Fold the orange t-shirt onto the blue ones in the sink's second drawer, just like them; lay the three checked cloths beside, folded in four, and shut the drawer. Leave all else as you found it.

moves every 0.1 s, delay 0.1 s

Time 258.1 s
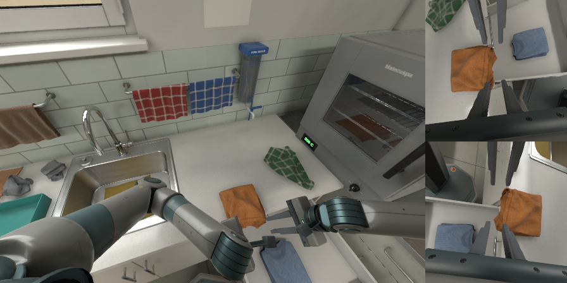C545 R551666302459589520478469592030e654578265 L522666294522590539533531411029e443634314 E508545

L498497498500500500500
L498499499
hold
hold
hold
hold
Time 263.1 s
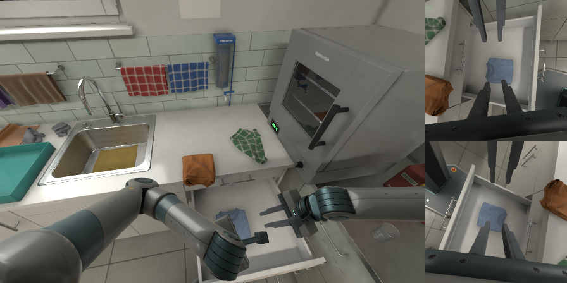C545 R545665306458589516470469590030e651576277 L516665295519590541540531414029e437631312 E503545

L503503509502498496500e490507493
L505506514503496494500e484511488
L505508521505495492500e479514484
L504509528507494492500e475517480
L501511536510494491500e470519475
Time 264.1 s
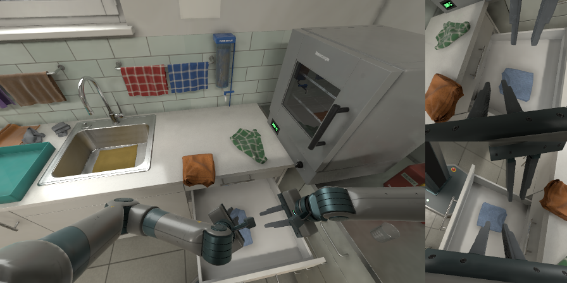C545 R545665306458589516470469590030e651576277 L517671314525578557554537425029e421642297 E503545

L451510551527497506500e453515452
L445508545528499511500e454512451
L441506538529500515500e455509450
L440505530528502518500e457505451
L441504522527504521500e459502453
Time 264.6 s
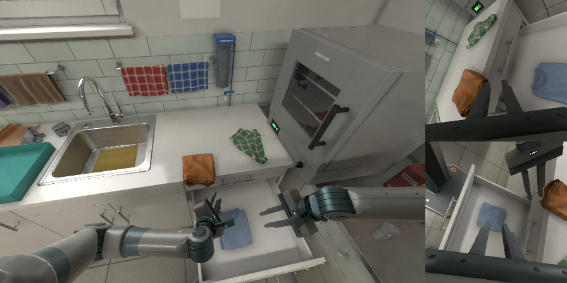C545 R546665306458589516470469590030e651576277 L501676334518556581554563444029e403647279 E503545

L445502514525505523500e461499456
L451501507522506523500e465497460
L457501502519507523500e469495465
L464501499516507521500e474494470
L471501496514506519500e478494475
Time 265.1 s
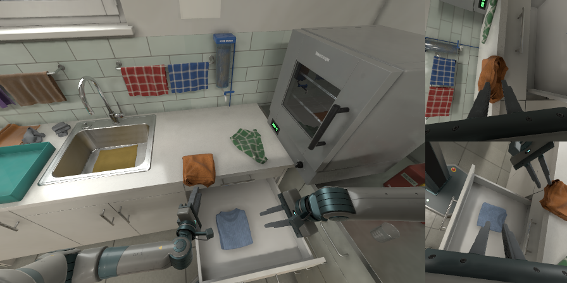C545 R546665307458589516470469590030e652576277 L478678342511528595526592470029e388647262 E503545

L478501496511505516500e484495481
L485501495508504511500e489497486
L490500497505502507500
hold
hold
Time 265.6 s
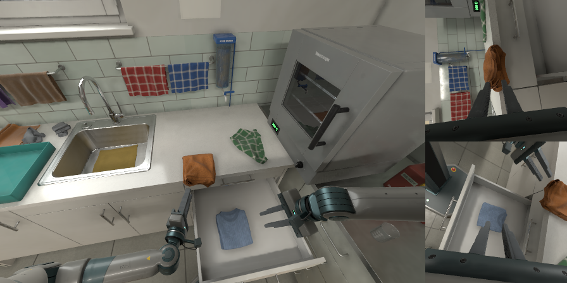C545 R546665307458589516470469590030e652576278 L470678341513517598504598482029e381645254 E503545

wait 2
R499500500
R498501502501500500500
R495503507503500500500
R493505512505499500500
R490508518508499500500
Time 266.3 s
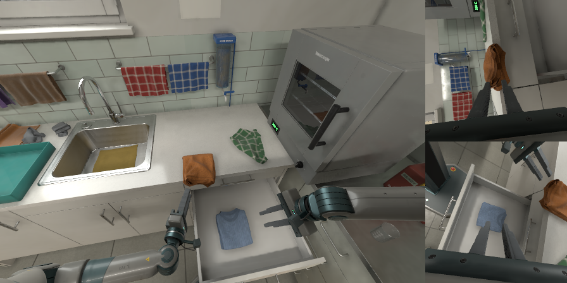C545 R545666308458589517470468590030e651577278 L469678341513516598503599483029e381645254 E503545

R486509524510499501500
R482511529512499501500
R478512533514499502500e486530509
R474513536516499503500
R470512538518499504500
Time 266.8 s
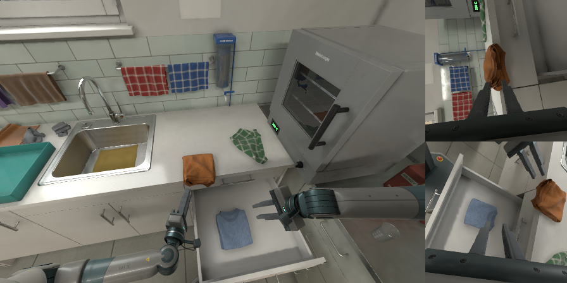C545 R541669316457586526469458585030e647584282 L469678341513516598503599483029e381645254 E503545

R466511539519499505500
R463510539520500505500
R460509537521501506500
R458507535521502507500
R457505532522502507500
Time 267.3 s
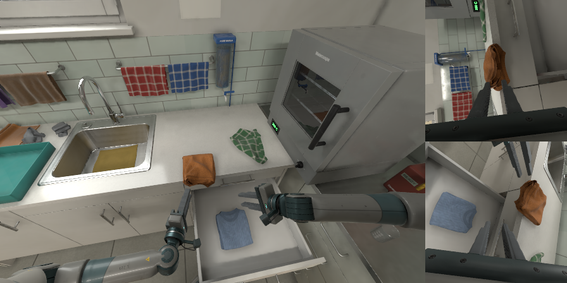C545 R527675332451574547471436571030e639600285 L469678341513516598503599483029e381645254 E503545

R458503529522503508500
R459501524521504508500
R462500520520505508500e465557476
R465499515519505507500
R469500511519506507500
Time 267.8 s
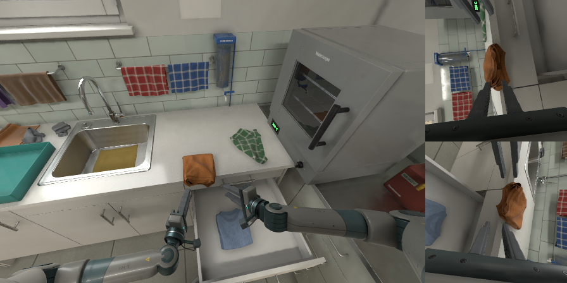C545 R512677343447555565480418553030e627621280 L469678341513516598503599483029e381645254 E503545

R472500507518506506500
R476500503516506505500e466545466
R480500500514506504500
R484501497513506504500
R487501496511506503500e472529468 L500499499
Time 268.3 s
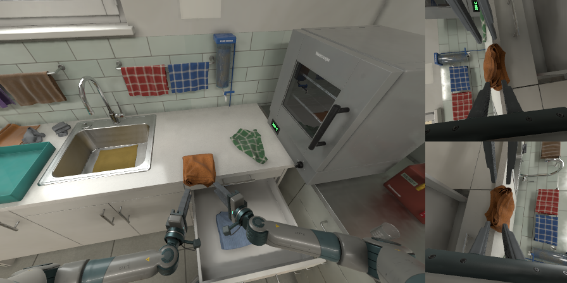C545 R499677347449531580492406532030e613640269 L469678341513516598503599483029e382645254 E503545

R489502495510506502500e474525470
R491502494508505502500e477520474
R493502494506504501500e482516479
R495501495504503501500e487512483
R497500496503502500500
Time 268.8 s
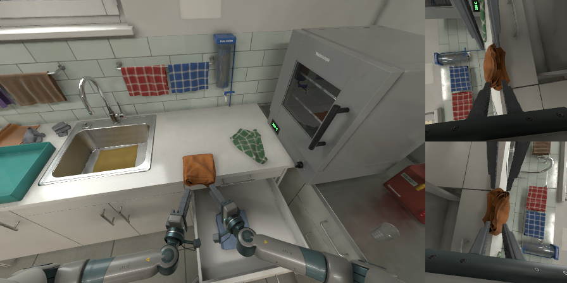C545 R495678346454519587497402520030e604649258 L470678341513516598503599483029e382645254 E503545

R499500497
R500500498
hold
hold
hold
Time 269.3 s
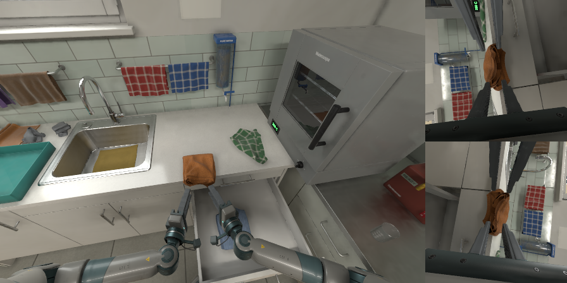C545 R494678345456517588497402517030e602651255 L470678341513516598503599483029e382645254 E503545

hold
hold
R501499499
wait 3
R501503503504500501536 L499503503503500501537
R500507507507501501540 L499507507506499502540
R500510511510501502540 L499510510509499502540
R499510513510501502531 L499510512510499502534
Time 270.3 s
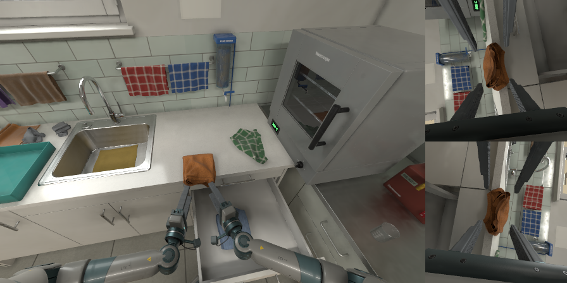C545 R494680346456513589498401513085e601652254 L469679342512513598502599487077e382646254 E503545

R498507518508501501500 L498507517
R496504522 L497504522
R495501526 L496501527
R496500528501500500493 L496500528501500500493
R496497524500500500500 L496497525
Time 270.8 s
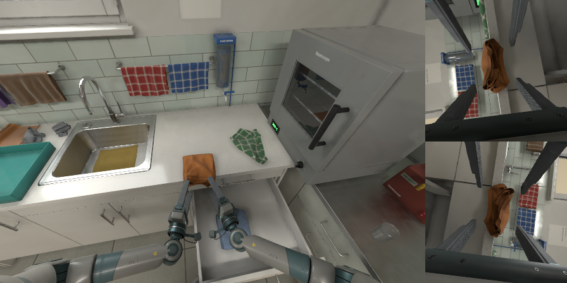C545 R493682355457505590499400505101e595654256 L468682350512506599501600494101e386647257 E503545

R498494518500500500482 L497494518500500500484
R500491508 L498491508
R501489499500500500487 L500489499500500500487
R501488492 L501488492
R502488490500500500496 L502488490500500500495
